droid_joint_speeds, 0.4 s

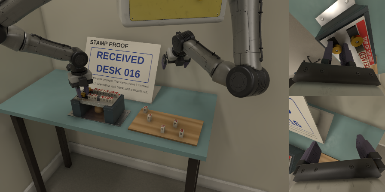R joints -34 1 -24 134 -24 -69 20, 262 -120 961, 57 0 -82, 0 -100 0, 94. L joints 21 64 -80 119 34 -61 -95, 235 315 866, 0 0 -100, 32 -95 0, 23. Torso joints 535. Base. Camera -754 218 1422, 84 -16 -52, -19 -98 0

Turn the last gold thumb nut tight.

[0.00, 0.00, 0.00, 0.00, 0.00, 0.00, 0.00, 0.00, 0.08, 0.01, -0.10, 0.01, -0.01, 0.02, -0.42, 0.85, 0.000, 0.000, 0.000, 0.000]
